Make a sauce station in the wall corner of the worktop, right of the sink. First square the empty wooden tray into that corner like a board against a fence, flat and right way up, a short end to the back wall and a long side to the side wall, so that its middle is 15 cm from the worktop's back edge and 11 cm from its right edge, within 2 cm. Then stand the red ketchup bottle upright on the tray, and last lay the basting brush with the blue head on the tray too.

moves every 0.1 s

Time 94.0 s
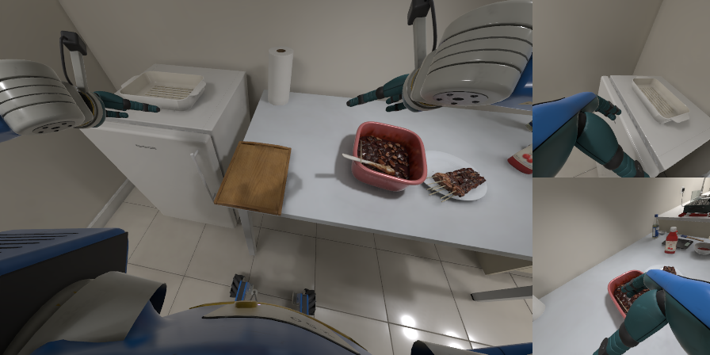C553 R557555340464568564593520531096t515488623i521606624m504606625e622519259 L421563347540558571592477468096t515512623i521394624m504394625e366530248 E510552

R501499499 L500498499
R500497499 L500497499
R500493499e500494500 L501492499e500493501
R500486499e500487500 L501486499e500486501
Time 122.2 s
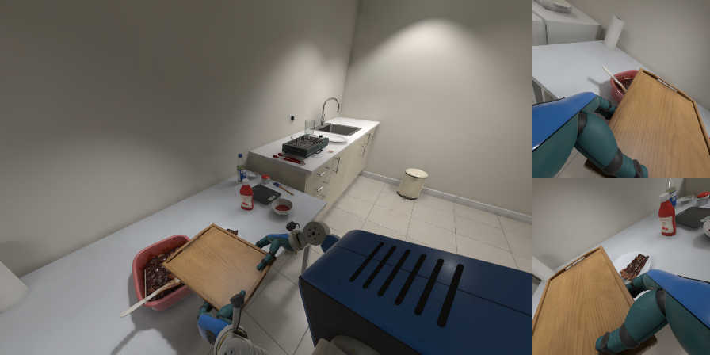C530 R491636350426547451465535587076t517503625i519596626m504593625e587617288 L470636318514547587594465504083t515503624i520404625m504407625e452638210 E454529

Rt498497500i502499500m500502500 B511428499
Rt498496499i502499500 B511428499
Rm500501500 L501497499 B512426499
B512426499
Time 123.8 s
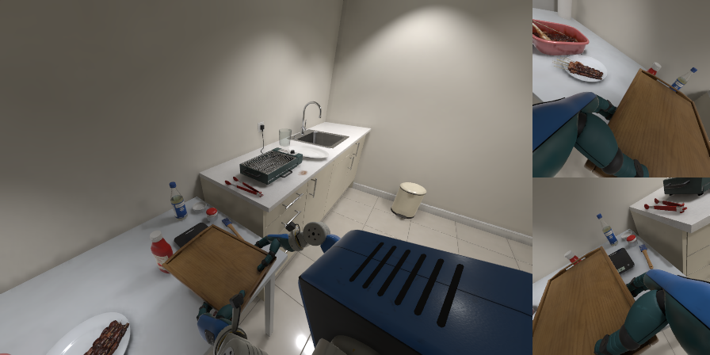C530 R490636350426547451465535587081t517500625i520597625m504595625e589617290 L469636318514547587594465504083t516503624i520405625m504407625e453638212 E454529

Rt498499500i501498501m500501500 B510442500
Rt498499500 B509446500
Rt498499500i502498500 B508449499
Rt499500500i502497500 B507452499
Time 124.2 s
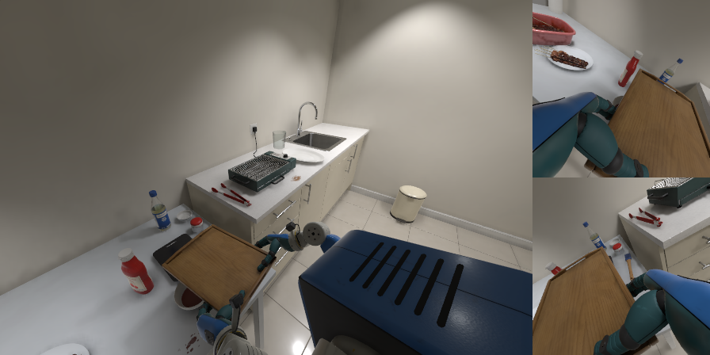C530 R490636349426547451465535587083t517498625i519598625m504596625e588617289 L469636317514547587594465504083t516503624i520405625m504407625e453638211 E454529

Rt499503501i502496501m500499500 B507455499
B507458499
Rt499501500i501497501 B506462499
Rt499504500i501495501m500499500 B505465500
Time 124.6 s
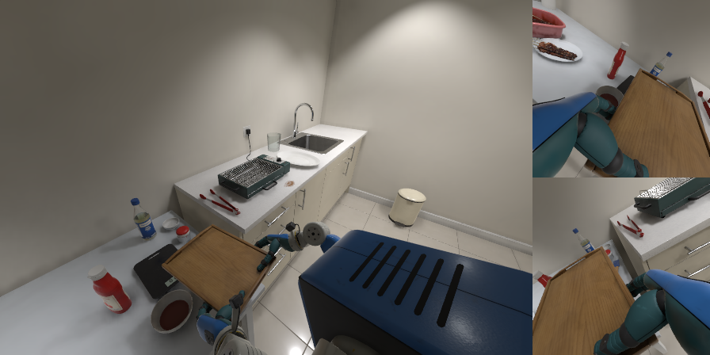C530 R490636349426547451465535587082t517499625i520598625m504595625e588617289 L469636317514547587594465504083t516503624i520405625m504407625e452638211 E454529

Rt499509500i501492501m500497500 B505470500
Rt499509501 B504474500
Rt498504500i502495501m500499500 B503478499
Rt498500500i502498501m500501500 B503482500
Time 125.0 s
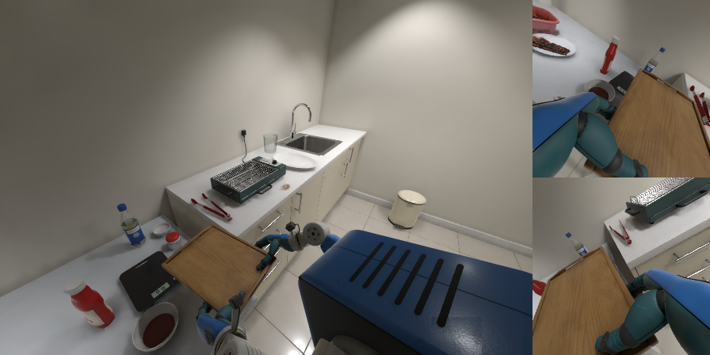C530 R490636349426547451465535587075t518504626i519595625m504592625e586617287 L469636317514547587594465504083t516503624i520405625m504407625e451638208 E454529

Rt498498500i502499501m500502500 B503486500
Rt498497500m500502500 B502490500
Rt498496499i502499500m500502500 B500495500
B500498500
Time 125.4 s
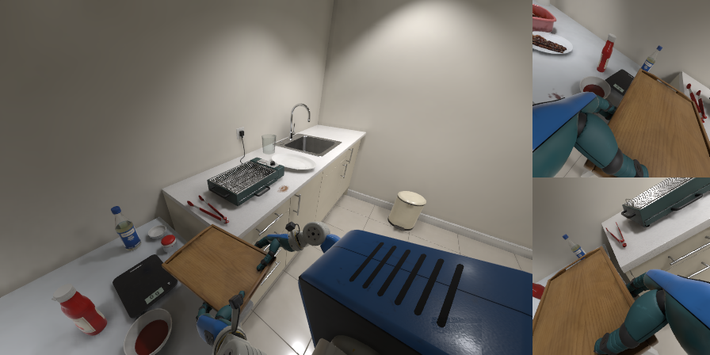C530 R490636349426547451465535587080t517500625i520597625m504595625e586617286 L469636317514547587594465504083t516503624i520405625m504407625e451638208 E454529

Rt498500500i501497500 B501497500
Rt498500500i501498501 B501493499
Rt498499500 B502488499
B503482499
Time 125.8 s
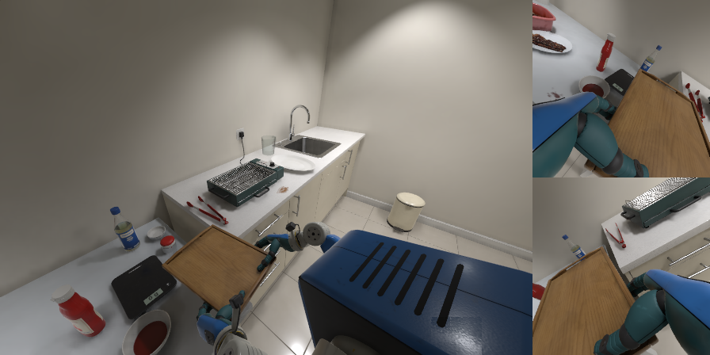C529 R491636350426547451465535587082t517499625i519598625m504595625e588617289 L470636318514547587593464504083t516503624i520405625m504407625e453638211 E454529

B503478499
Rt498503500i502496501m500499500 B504474499
Rt498505501i501494501 B505471499
B505467499
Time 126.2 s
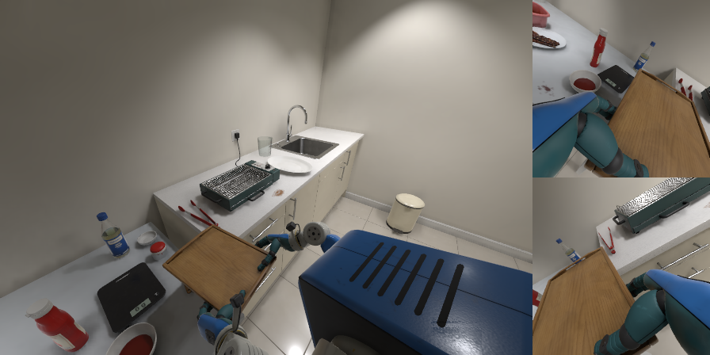C530 R491636350426547451465535587082t517499625i519598625m504595625e587617288 L470636318514547587593465504083t516503624i520405625m504407625e452638210 E454529

Rt498503501i501495501 B505464499
B507460498
Rt498505500i502495501m500499500 B508455498
Rt499509500i502492501m500498500 B508452498
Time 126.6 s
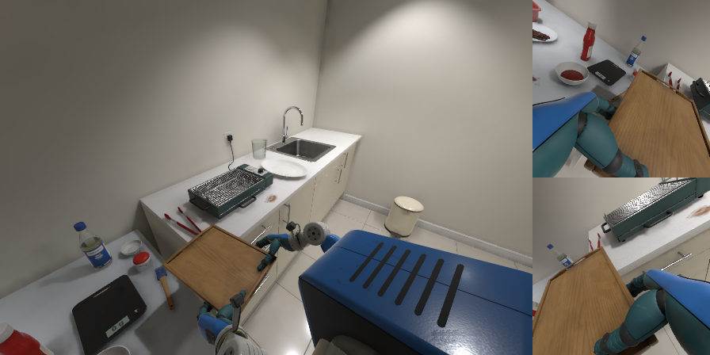C529 R491636350426547451465535587080t517501626i519597625m504594625e588617289 L470636318514547587593465504083t516503624i520405625m504407625e453638211 E454529

Rt499510500m500497500 B508449498
Rt498505500i501494501m500499500 B508445498
Rt497500500i501497501m500501500 B509442497
Rt497497500i502499501m500502500 B509440497
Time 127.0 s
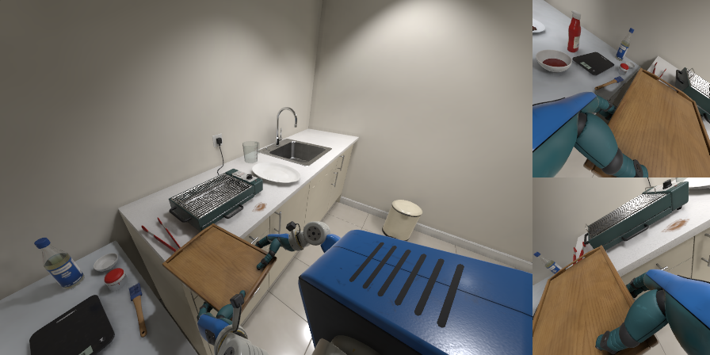C530 R491636350426547451465535587073t518505626i519595626m504592625e590617291 L470636318514547587594465504083t515503624i520404625m504407625e455638213 E454529

Rt497496499i502499500m500502500 B510438497
Rt497496499i502499500m500502500 B510436498
Rt498496499i502500500 B510434497
Rt498497500 B511431497
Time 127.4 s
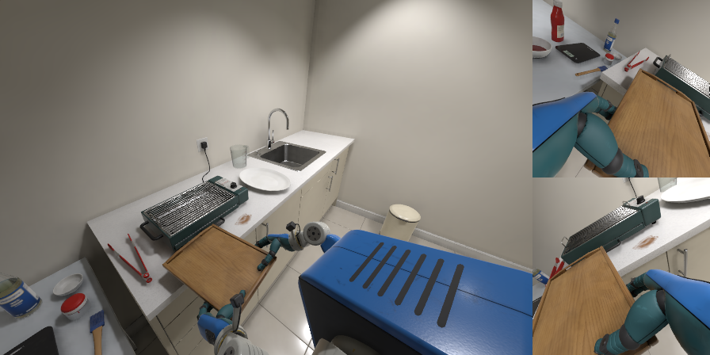C530 R491636350426547451465535587080t517501625i519597625m504595625e590617291 L470636318514547587593465504083t516503624i520404625m504407625e455638213 E454529

Rm500501500 B511429497
Rt498499500 B511430497
B511429497
Rt499504500i501496501m500499500 B512427497
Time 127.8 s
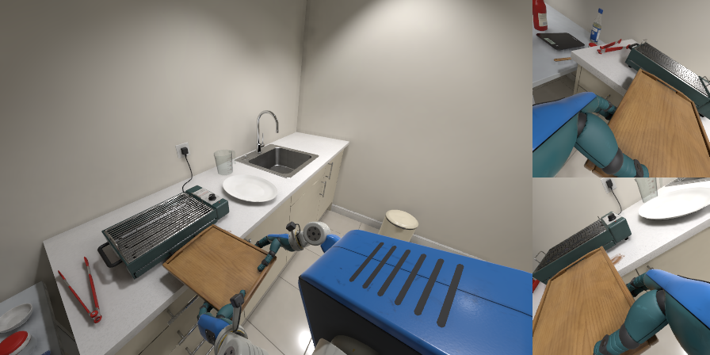C530 R490636350426547451465535587083t517498625i520598625m504596625e587617287 L470636318514547587593465504083t516503624i520404625m504407625e452638210 E454529

Rt499505501i501495501m500498500 B511427497
B511427497
Rt498501500i501497501m500500501 B512427497
Rm500501500 B512427497
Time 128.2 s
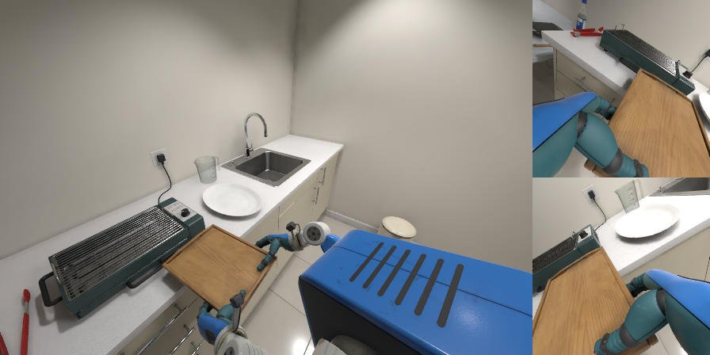C530 R490636350426547451465535587080t517500625i519597625m504594626e587617287 L470636318514547587594465504083t516503624i520404625m504407625e452638210 E454529

Rt498501500 B511426497
Rt498503501i502495501m500499500 B511427497
Rt498503500 B511429497
Rt498504500m500499500 B511430497
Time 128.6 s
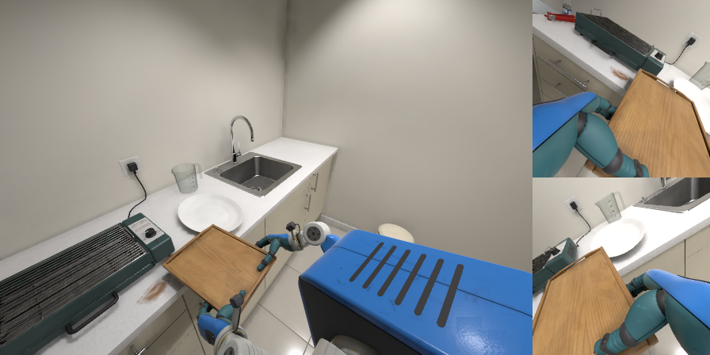C530 R490636350426547451465535587080t517500626i519597625m504594626e587617287 L470636318514547587594465504083t516503624i520404625m504407625e452638209 E454529

Rt498508500i501493501m500498499 B511432497
Rt498506501i501494501m500499500 B511433497
Rt498502500i501496501m500501500 B510436497
Rt498499500i502498501 B509438497
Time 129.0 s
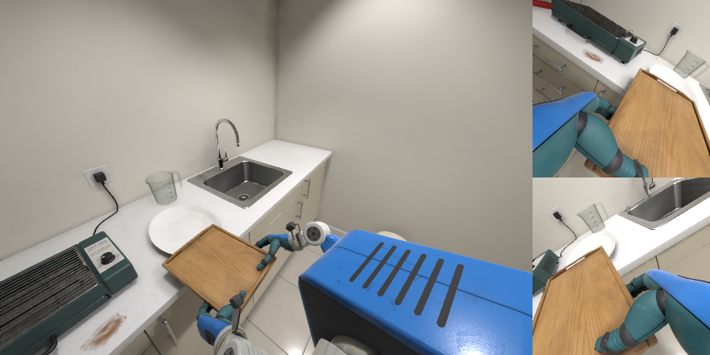C530 R490636350426547451465536587076t517503626i519595625m504593625e589617290 L469636318514547587594465504083t516503624i520404625m504407625e454638212 E454529

Rt498497499i502499500m500502500 B509440497
Ri502499500 B509443498
Rt498497499 B509446498
Ri502499501m500501500 B508450498
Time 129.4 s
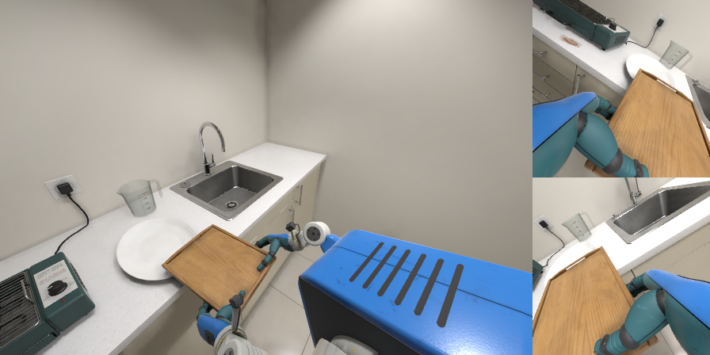C530 R490636349426547451465535587081t517500625i520597625m504595625e587617287 L469636318514547587594465504083t516503624i520404625m504407625e451638209 E454529

Rt498498500i502499501 B507453498
B507456498
Ri501498500 B507459498
Rt498501500i501497500 B506463498
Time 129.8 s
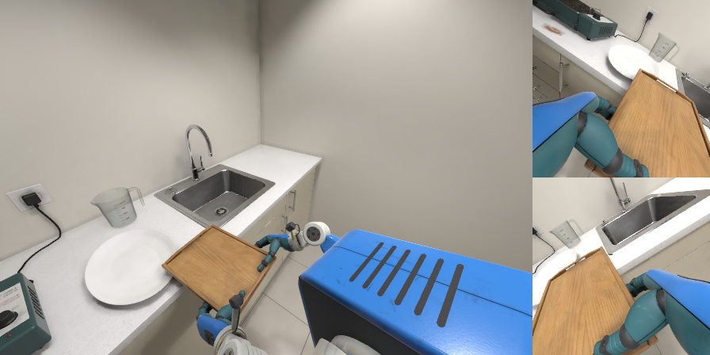C530 R490636349426547451465535587084t517498625i520599625m504595625e588617289 L469636317514547587594465504083t516503624i520404625m504407625e452638211 E454529

Rt498505501i501495501m500499500 B505467498
B505471499
Rt499503500 B504475499
Rt499504500m500499500 B503479499
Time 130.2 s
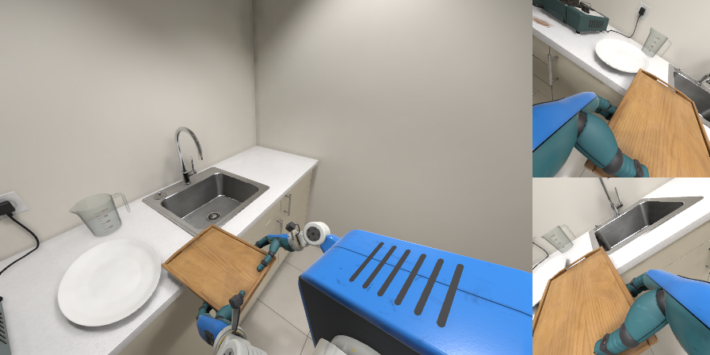C530 R490636349426547451465535587081t517500625i519597625m504595625e586617286 L469636317514547587594465504083t516503624i520404625m504407625e451638208 E454529

Rt498505500i501495501 B502483499
Rt498503500i502496501 B502488500
Rt498500500i502497501 B501492500
Rt498498500i502498500m500501500
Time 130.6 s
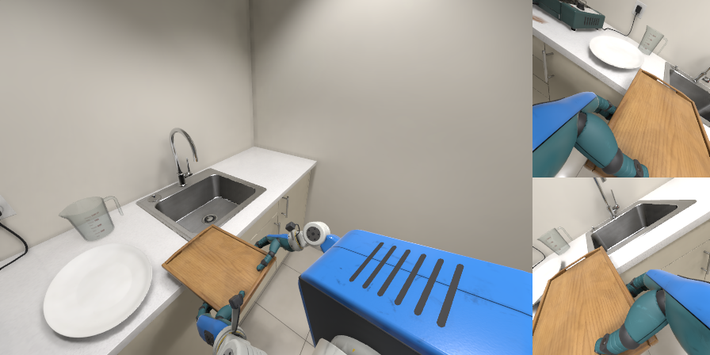C530 R490636349426547451465535587079t517501625i519597625m504594625e586617287 L469636317514547587594465504083t516503624i520404625m504407625e451638208 E454529

Rt498498500 B501496500
Rt498498500i502499500 B504490500
Rt498498500m500501500 B507481500
B510472500
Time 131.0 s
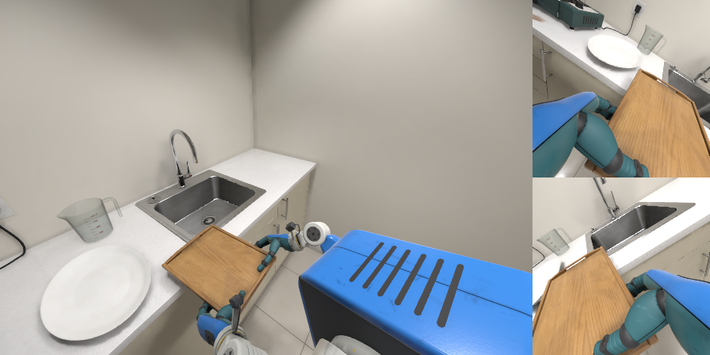C529 R491635351427547452465535587083t517498625i520598625m504595625e589617290 L470636319514547587593464504083t516503624i520404625m504407625e453638212 E454529

Rt499502500i501497501 B512463500
Rt499506500i501495501m500498500 B514456500
Rt499511501i501492502m500497500 B517450501
Rt499508501 B519446501
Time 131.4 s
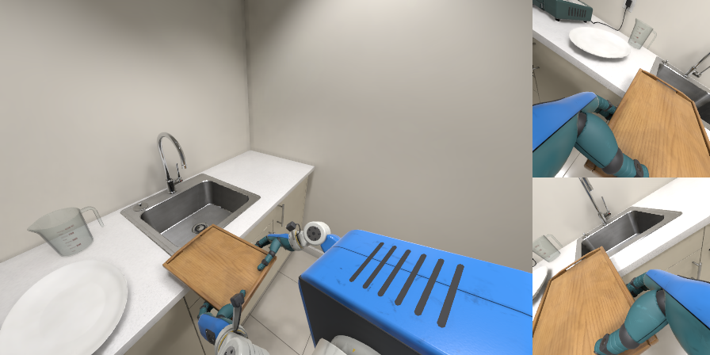C529 R491636351426547451465535587078t517501625i520596625m504594625e588617289 L470636319514547587593465504083t516503624i520404625m504407625e453638211 E454529

Rt498503500i501496501m500499500 B520442500
Rt498499500i501498500m500501500 B521439500
Rt498497500i502499500m500502500 B522436501
Rt498497499i502500500 B522435501
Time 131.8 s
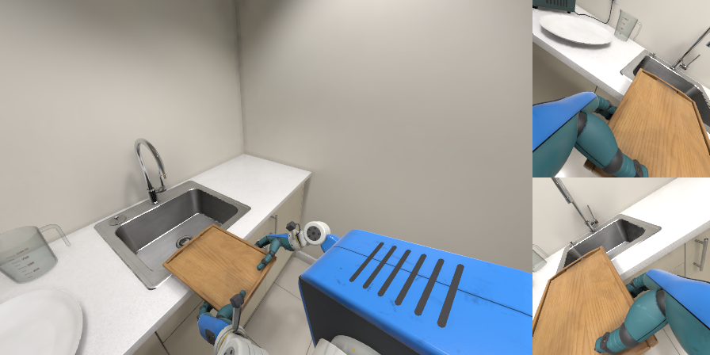C530 R491636350426547451465535587078t517502626i519596625m504594625e587617288 L470636318514547587593465504083t516503624i520404625m504407625e452638210 E454529

Rt498497499m500502500 B522434500
B521437500
Rt498498500 B520440500
B519444500
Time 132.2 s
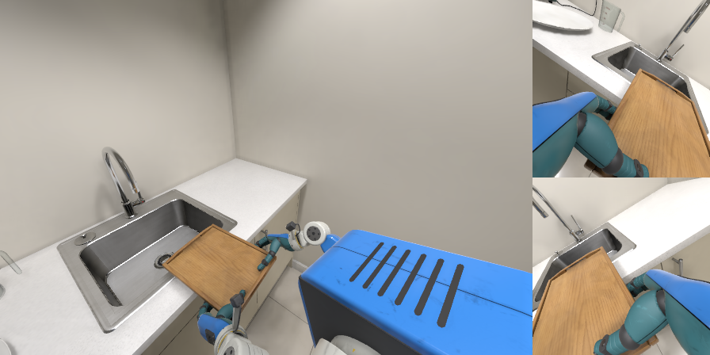C530 R490636349426547451465535587082t517499625i520597625m504595625e586617286 L469636318514548587594465505083t516503624i520404625m504407625e451638209 E454529

Rt498499500i502499501 B518449501
Rt498501500i501498501 B516455501
Rt498505501i501495501m500499500 B513462500
Rt499509501i501492501m500497500 B510469500
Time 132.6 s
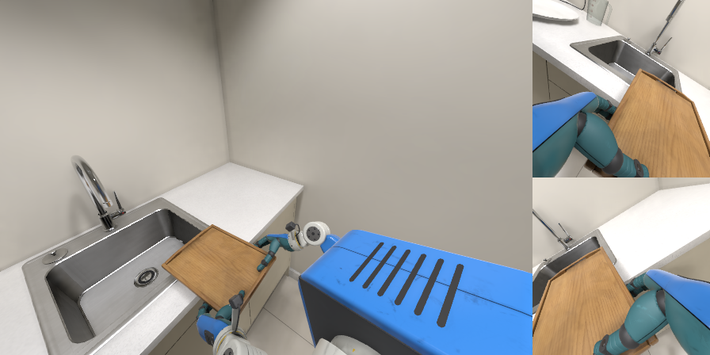C530 R490636349426547451465535587083t517499625i519598625m504595625e586617286 L469636317514548587594465505083t516503624i520404625m504407625e451638208 E454529

Rt499511501i501491501 B507477500
Rm500497500 B504486500
Rt498503500i502496501m500499500
Rt498499500i502498501m500501500
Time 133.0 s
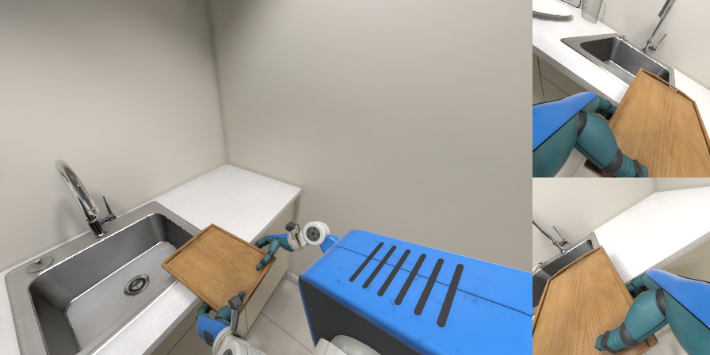C530 R489636349426546451465535587073t518505626i519594625m504592625e586617285 L469636316514548587594465504083t515503624i520404625m504407625e450638207 E454529

Rt497497499i502499500
Rt497497499i502499500m500502500
Rt497497499
Rt498497500i502499501
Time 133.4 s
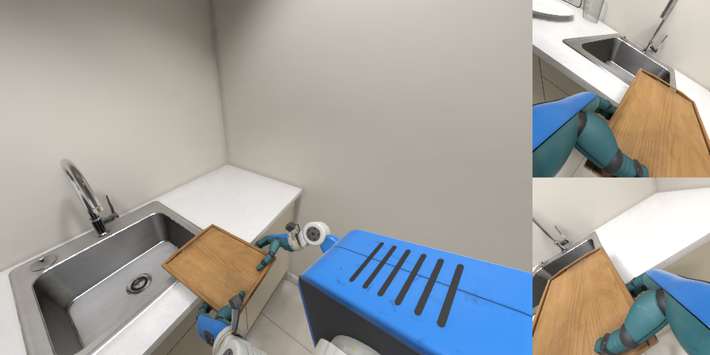C530 R490636350426547451465535587078t517502625i520596625m504594625e587617288 L469636318514547587593465504083t516503624i520404625m504407625e452638210 E454529

Ri501499501m500501500
Rt498498500
Rt498500500
Rt498504500i502495501m500499500
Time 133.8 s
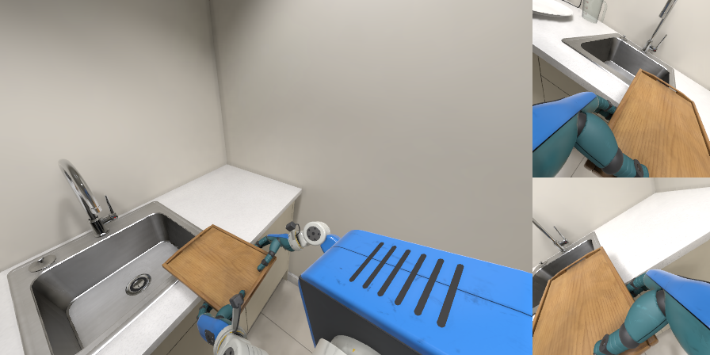C530 R490636350426547451465535587082t517499625i519598625m504595625e587617287 L470636318514547587593465504083t516503624i520404625m504407625e452638209 E454529

Rt499508501i502492501m500497500
Rt499509501 B500499500
Rt498506500i501494501m500499500 B502494500
Rt498501500i501497501m500501500 B505485499
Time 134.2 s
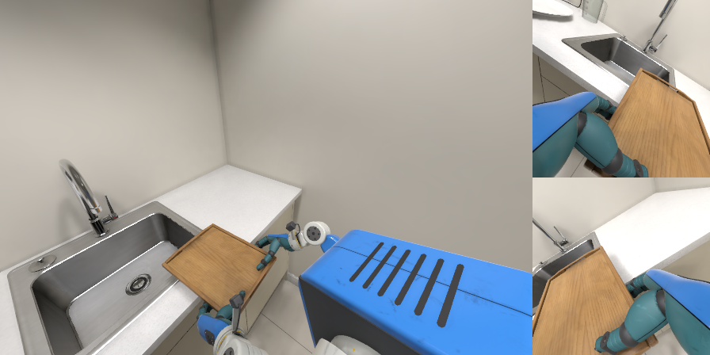C529 R490636350426547451465535587075t518504626i520595626m504592625e588617288 L470636318514547587593465504083t516503624i520404625m504407625e452638210 E454529

Rt498499500i501499501 B508474498
Rt498497500i502499500m500502500 B511464497
Rt498497499 B514455496
Ri502499500 B516448496
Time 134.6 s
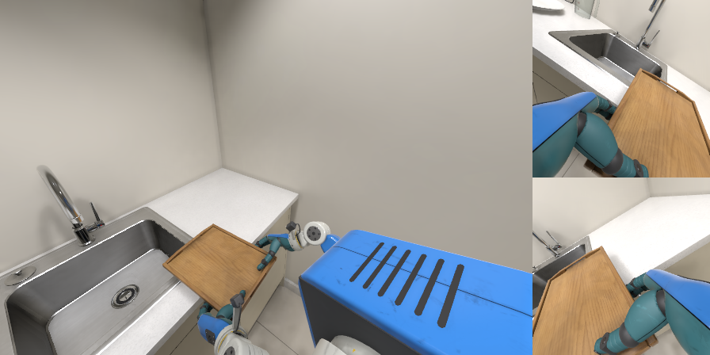C529 R491636351426547451465535587079t517501625i520596625m504594625e589617290 L471636319514547587593464504083t516503624i520404625m504407625e454638212 E454529

B518443496
Rt498499500 B520439495
Rt498499500m500501500 B520438495
Rt498499500 B519439495
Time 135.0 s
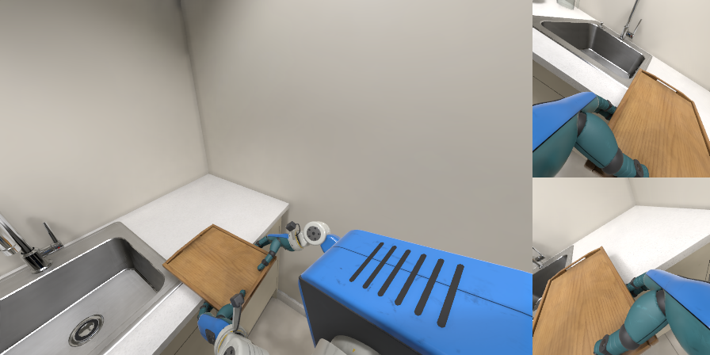C530 R491636350426547451465535587082t517499625i520597625m504594625e587617288 L470636318514547587593465504083t516503624i520404625m504407625e452638210 E454529

Rt498499500 B519441495
B518444496
B516450496
B513457497
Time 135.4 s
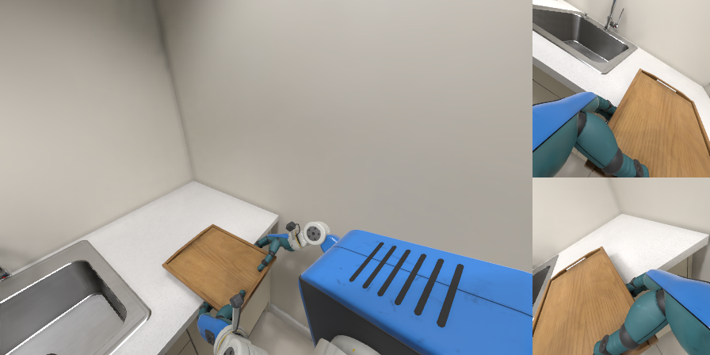C530 R490636349426547451465535587083t517498625i520597625m504595625e586617286 L469636317514548587594465505083t516503624i520404625m504407625e451638208 E454529

Rt498502500i501497501m500499500 B511466497
Rt498503500 B508475498
B504486499
hold
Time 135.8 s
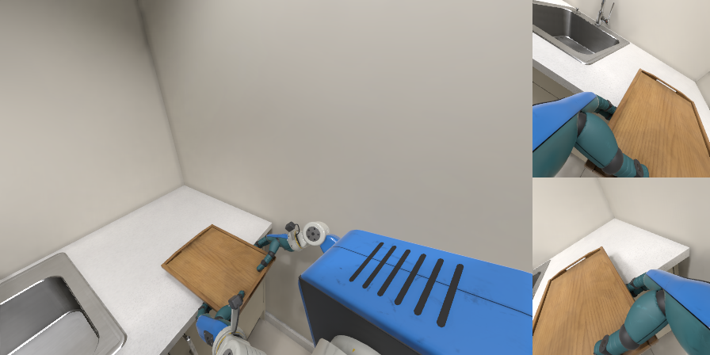C530 R489636348426547451465535587082t517499625i519597625m504594625e585617285 L469636316514548587594465505083t516503624i520404625m504407625e450638207 E454529

Rt498501500i502497500
Rt498500500i502498500m500501500
hold
Rt498499500
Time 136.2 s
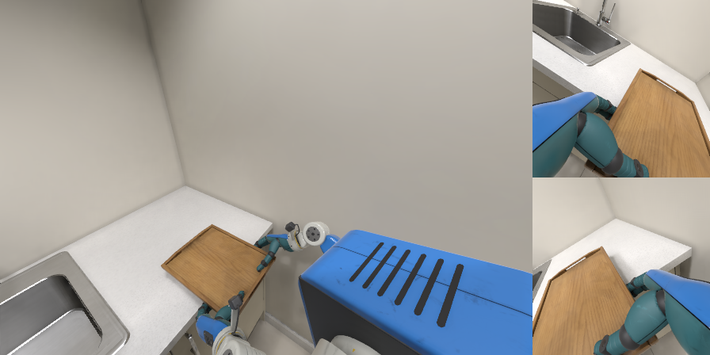C530 R490636349426547451465535587082t517499625i520597625m504595625e587617288 L469636317514547587593465504083t516503624i520405625m504407625e452638210 E454529

hold
hold
hold
hold
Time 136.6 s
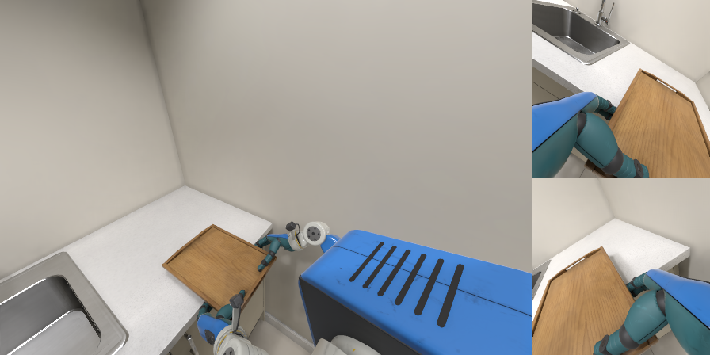C530 R490636350426547451465535587083t517498625i520597625m504595625e587617287 L470636318514547587594465504083t516503624i520405625m504407625e452638209 E454529

hold
R498508499500500500500 L499508499500500500500e492499502
R498517500 L499518500e483498503
R498520500501499500500 L499520500e482498504
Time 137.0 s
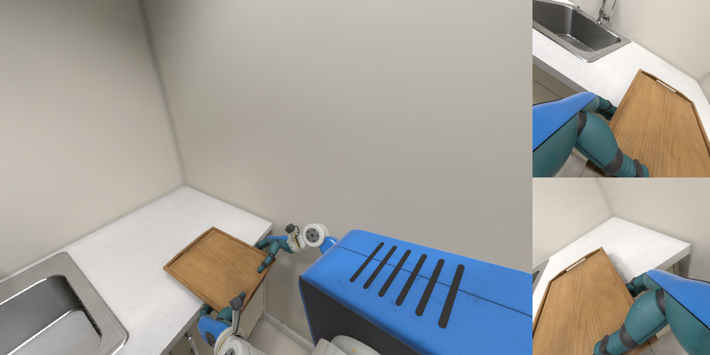C530 R490639350426547451465536587083t517498625i520597625m504595625e586618287 L469639318514547587593464505083t516503624i520405625m504407625e449638210 E454529

R498515499i501499501 L499515500e487498503
R498511498 L500511499e493499501
R499509497500500500500 L500509499501500500500e497500499
R499506497495500498500t499504500i501495501m500499500 L500506499501500494500e499501497
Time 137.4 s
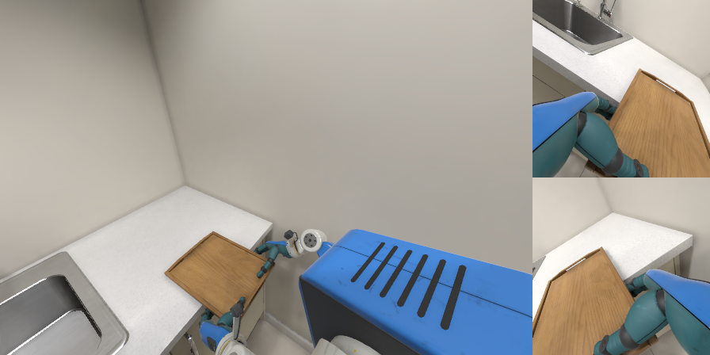C530 R490646350427547451465536586084t517498625i520598625m504595625e584620286 L469646318514547587593464505082t516503624i520405625m504407625e445637210 E454529

R499502498491499496500t499507501i501493501m500498500 L500502500501501490500
R499499499493499496500t500507501i501493501 L500499500501501492500
Rt499496499i501501500m500502500 Li501498500m500497500
Ri501503499
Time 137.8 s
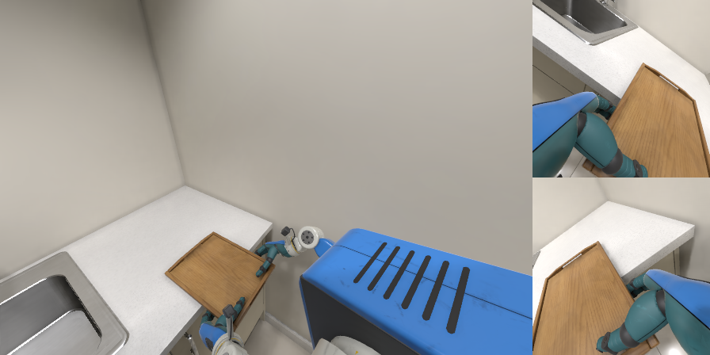C530 R489647350429545446466545582075t516503625i520594626m504594625e584619290 L469647319519544588589455504083t515503624i521405625m504406625e445638208 E454529

R500498498500500500500i501504499 L500498498
Li501499500
R501498501502500501500t500499500i501501500 L496497493499500503500i501500500
R504496506505499501500 L491494484497500508500
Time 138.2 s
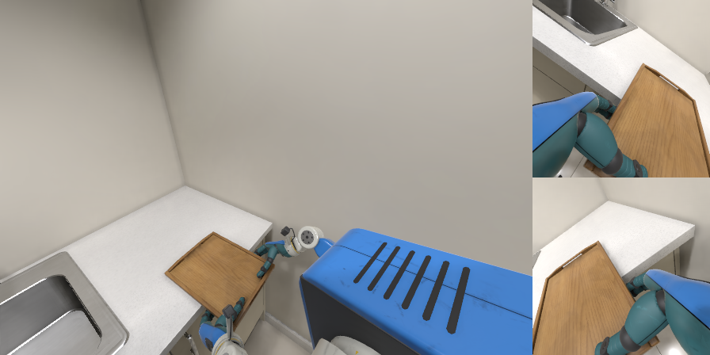C530 R489647351429545446466545583084t515497624i521598625m504596625e584619290 L469647318518545588590456504085t515503624i521403625m504404625e445638208 E454529

R507495510507499501500i500499500 L488490478496501513500
R508494512508498501500 L488487479496504515500i500501500
R508493511508499502500 L488484485496507516500e478496500
R508490510507501502500 L488482490496509516500e475494504
